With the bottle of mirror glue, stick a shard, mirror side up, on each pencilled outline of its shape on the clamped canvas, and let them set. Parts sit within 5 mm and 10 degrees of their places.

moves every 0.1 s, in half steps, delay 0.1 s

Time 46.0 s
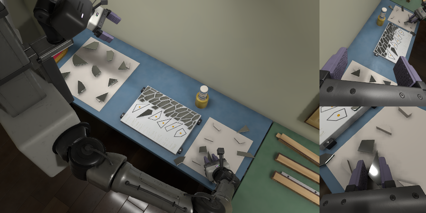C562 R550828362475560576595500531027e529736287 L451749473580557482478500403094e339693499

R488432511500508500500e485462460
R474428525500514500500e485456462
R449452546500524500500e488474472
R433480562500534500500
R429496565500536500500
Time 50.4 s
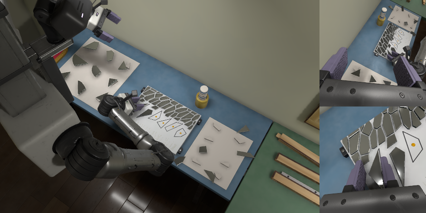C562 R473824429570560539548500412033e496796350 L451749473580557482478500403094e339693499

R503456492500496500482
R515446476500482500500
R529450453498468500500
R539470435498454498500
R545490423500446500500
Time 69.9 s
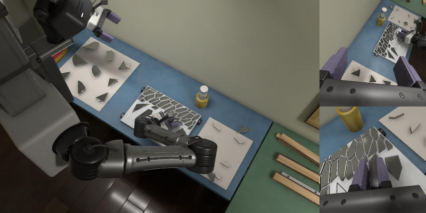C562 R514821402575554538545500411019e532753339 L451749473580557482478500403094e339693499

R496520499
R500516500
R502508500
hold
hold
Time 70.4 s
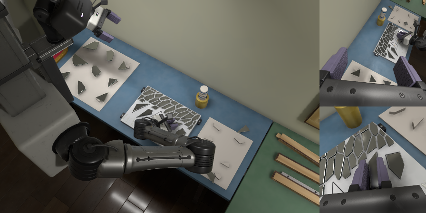C562 R514824402575554538545500411019e531755340 L451749473580557482478500403094e339693499

R500502500500500500510
R500502500500500500506
hold
hold
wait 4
R500476502
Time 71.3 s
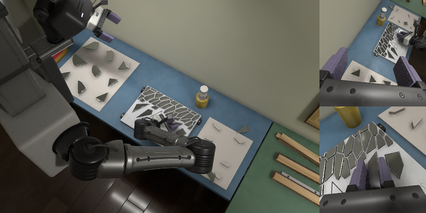C562 R514824402575554538545500411025e531755339 L451749473580557482478500403094e339693499

R506452503500502502518
R536444501500504502500
R569452499500506502500
R591472498497508504500e519446462
R601492498497510504500
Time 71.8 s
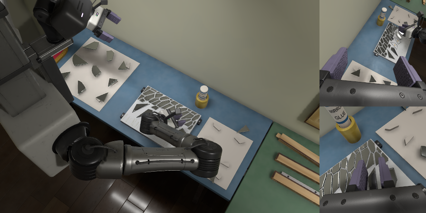C562 R526813402575556534541500409034e535744333 L451749473580557482478500403094e339693499

R607498500497510504500
R607500498497510506500
R607498498499510506500
R605500498499510504500
R605500500497510504500e503484496
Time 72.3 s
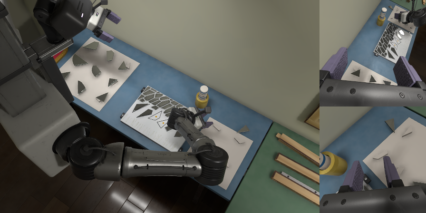C562 R556813402576560526532500405043e537737326 L451749473580557482478500403094e339693499

R605500500497510504500e503482508
R605498500497510504500
R603500498497508504500
R603500500497508506500
R603502500497510506500
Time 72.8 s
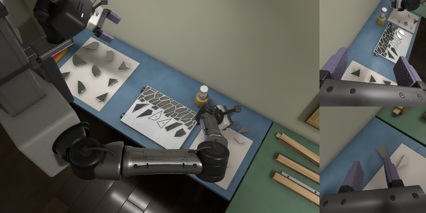C562 R585813402575564518524499403043e537735329 L451749473580557482478500402094e339693499

R593512501499510504500
R577528500500506502500
R544540500498504502500
R514542500
R500528500500500500500
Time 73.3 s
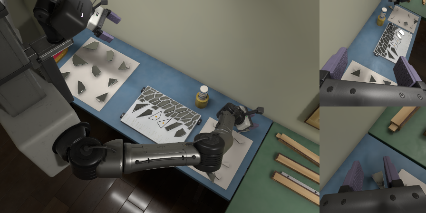C562 R602820402574566513518498402043e535741338 L451748473580557482478500402094e339693499

hold
hold
hold
hold
hold
R496514499
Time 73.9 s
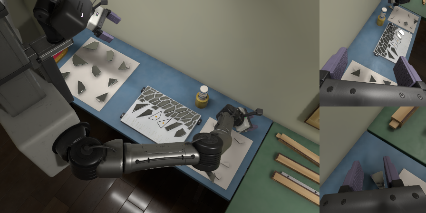C562 R602821402574566513518498402043e535742338 L451749473580557482478500403094e339693499

R494528497500502500500
R494530497
R498524500
R500522500
R500518500
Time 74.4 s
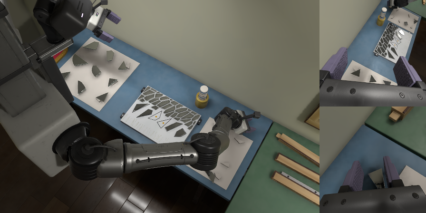C562 R601828401574566512518498402043e534747341 L451749473580557482478500403094e339693499

R498512500
hold
hold
R500502500500500500484
hold
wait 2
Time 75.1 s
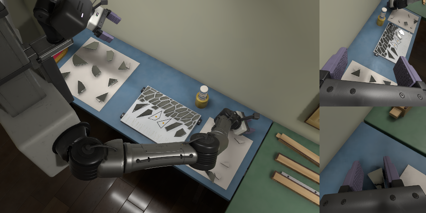C562 R601829401575565513518499402043e533748341 L451749473580557482478500403094e339693499

hold
hold
hold
hold
hold
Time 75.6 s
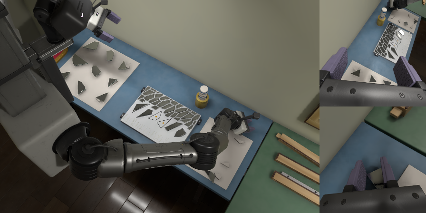C562 R601829402574566513518499402032e533748341 L451749473580557482478500403094e339693499

R501476496e508474497
R498450498498498500500e514456484
R490428503500488500500
R471426504500472502500
R451448505500456500500
